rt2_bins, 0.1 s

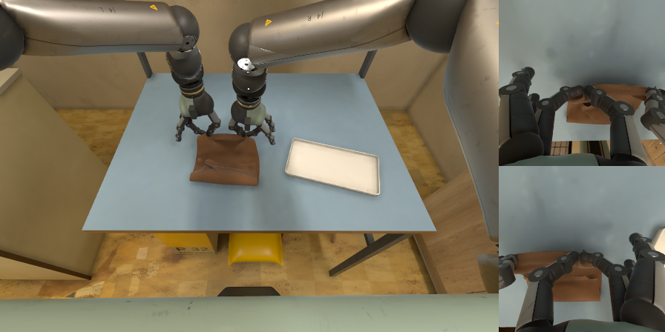R 606 1 63, 17 3 -98, -5 -100 -3, 0, tips 0 -13 143, 23 77 145, 0 4 142, -23 78 145. L 613 133 63, -3 -4 -100, -4 -100 4, 0, tips 0 12 143, 23 -77 145, 0 -5 143, -23 -78 145. Base. Camera 130 0 575, 57 -1 -82, -1 -100 0

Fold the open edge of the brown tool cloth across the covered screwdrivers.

0 117 128 132 128 126 128 255 128 128 128 128 128 128 128 128 128 128 128 128 117 128 132 127 125 128 254 128 128 128 128 128 128 128 128 128 128 128 128 128 128 128
